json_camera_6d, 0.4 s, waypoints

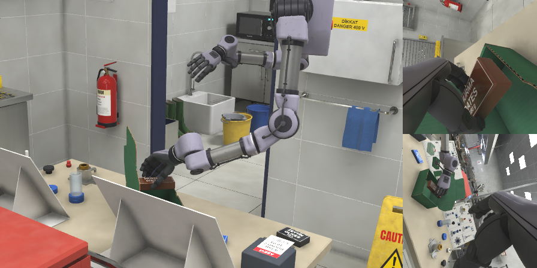R -17 -229 2271, -68 73 8, -11 0 -99, 96, tips 15 -12 123, 26 105 124, 5 106 125, -16 106 122, -40 102 103. L -171 166 1909, -62 78 8, 26 30 -92, 53, tips 15 -12 124, 23 -79 126, 5 -80 126, -13 -75 122, -34 -74 109. Base. Camera 857, 4 -95 -30
{"right": {"position": [-0.017, -0.229, 2.271], "rotation": [0.723, 0.686, -0.081, -0.112, 0.001, -0.994], "gripper": 0.096, "thumb": [0.015, -0.012, 0.123], "index": [0.026, 0.105, 0.124], "middle": [0.005, 0.106, 0.125], "ring": [-0.016, 0.106, 0.122], "little": [-0.040, 0.102, 0.103]}, "left": {"position": [-0.171, 0.166, 1.909], "rotation": [0.736, 0.553, 0.391, 0.261, 0.300, -0.917], "gripper": 0.053, "thumb": [0.015, -0.012, 0.124], "index": [0.023, -0.079, 0.126], "middle": [0.005, -0.080, 0.126], "ring": [-0.013, -0.075, 0.122], "little": [-0.034, -0.074, 0.109]}, "base": [0.000, 0.000, 0.000]}

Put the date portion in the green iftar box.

{"right": {"position": [-0.017, -0.229, 2.271], "rotation": [0.722, 0.687, -0.081, -0.112, 0.001, -0.994], "gripper": 0.096, "thumb": [0.015, -0.012, 0.123], "index": [0.026, 0.105, 0.124], "middle": [0.005, 0.106, 0.125], "ring": [-0.016, 0.106, 0.122], "little": [-0.040, 0.102, 0.103]}, "left": {"position": [-0.183, 0.220, 1.924], "rotation": [0.736, 0.553, 0.391, 0.262, 0.299, -0.918], "gripper": 0.038, "thumb": [0.016, -0.033, 0.122], "index": [0.023, -0.068, 0.124], "middle": [0.005, -0.072, 0.124], "ring": [-0.013, -0.072, 0.121], "little": [-0.033, -0.074, 0.109]}, "base": [0.000, 0.000, 0.000]}
